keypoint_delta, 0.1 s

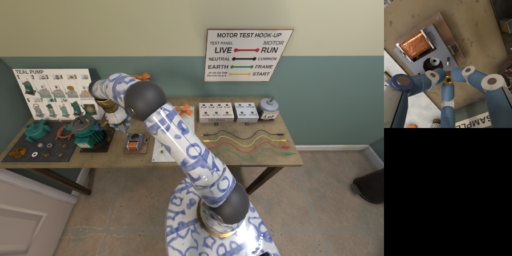R -343 623 459, 0 100 0, -50 0 86, 9, tips 0 -11 146, 11 7 146, -11 6 145. Camera 1549, 0 80 60, 100 0 0

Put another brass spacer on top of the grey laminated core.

R501509500494501508503501492t500506497i492494495m508497496
